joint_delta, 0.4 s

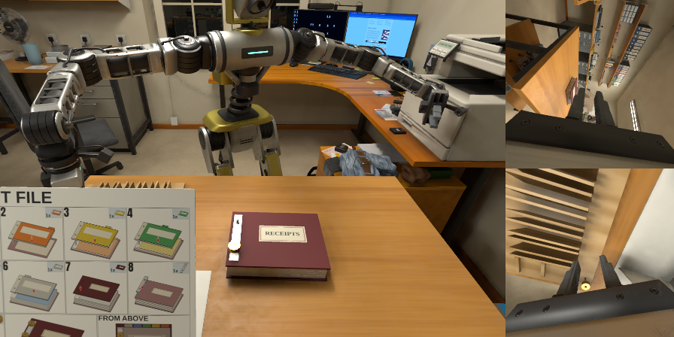R joints 67 89 -76 79 -88 81 -102, 353 -584 899, 0 1 -100, 100 4 0, 36. L joints 47 74 -61 63 -4 66 -18, 515 417 988, 58 -80 -11, 3 -11 99, 19. Torso joints 404. Base. Camera 954 -458 1327, -74 39 -55, 46 89 1

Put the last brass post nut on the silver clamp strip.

R477472507268530493150500 B500500500
